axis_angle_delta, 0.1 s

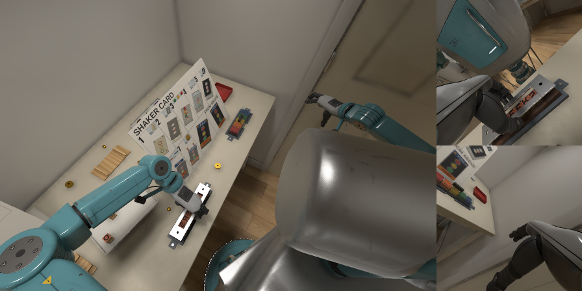R 398 -522 931, 29 -25 -92, 95 -7 32, 96, tips 15 -12 123, 21 106 124, 4 106 125. L 350 100 851, 0 -1 -100, 87 49 0, 39, tips 15 -19 124, 22 -73 125, 4 -73 125. Base. Camera 167 146 1528, 43 -33 -84, -55 -83 4

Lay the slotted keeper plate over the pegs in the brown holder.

right position: 0.0 0.0 0.0; thumb: 0.0 0.0 0.0; index: 0.0 0.0 0.0; middle: 0.0 0.0 0.0
left position: 0.2 0.1 -0.2; rotation: 0.63 -0.61 -0.48 0.1; gripper: 2.4; thumb: 0.1 -1.7 -0.4; index: -0.1 1.3 -0.3; middle: 0.0 0.7 -0.2
base: 0.0 0.0 0.0
